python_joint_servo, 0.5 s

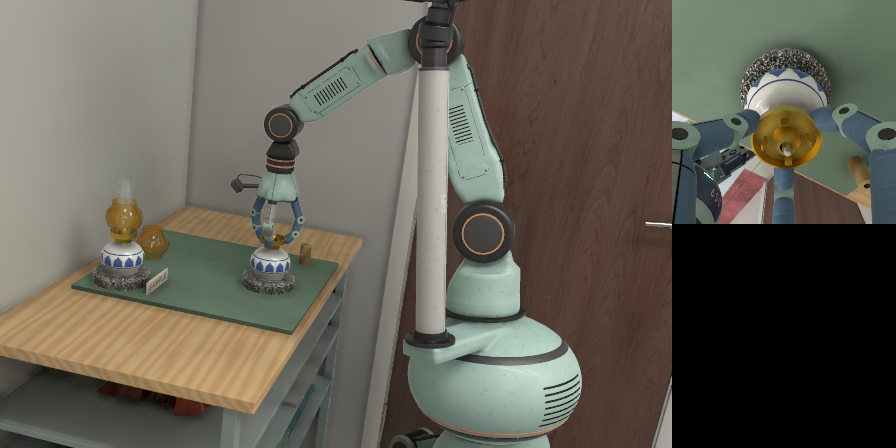R joints -35 10 113 -8 49 90, 330 239 121, 0 0 -100, 66 -76 0, 47, tips 0 -29 145, 28 16 146, -29 17 146. Torso joints 161. Base. Camera -903 1182 640, 71 -64 -29, -64 -76 12
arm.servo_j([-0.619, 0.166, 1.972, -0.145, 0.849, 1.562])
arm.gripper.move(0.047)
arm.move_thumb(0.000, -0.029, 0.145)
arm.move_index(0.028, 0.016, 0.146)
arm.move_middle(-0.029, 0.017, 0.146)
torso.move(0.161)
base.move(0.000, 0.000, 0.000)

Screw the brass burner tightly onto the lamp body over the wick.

arm.servo_j([-0.614, 0.176, 1.967, -0.144, 0.846, 2.631])
arm.gripper.move(0.032)
arm.move_thumb(0.000, 0.003, 0.129)
arm.move_index(-0.014, -0.005, 0.119)
arm.move_middle(0.013, -0.006, 0.119)
